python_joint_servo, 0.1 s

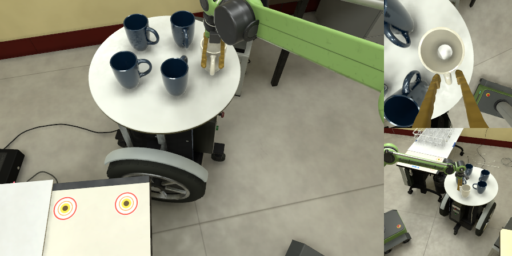R joints 25 50 111 0 88 -145, 879 -394 842, 2 -2 -100, -87 -50 -1, 40. Torso joints 125. Camera 546 218 1608, 29 -41 -86, -83 -55 -1
arm.servo_j([0.441, 0.873, 1.931, 0.000, 1.534, -2.533])
arm.gripper.move(0.040)
torso.move(0.125)

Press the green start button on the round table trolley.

arm.servo_j([0.440, 0.855, 1.898, 0.000, 1.534, -2.532])
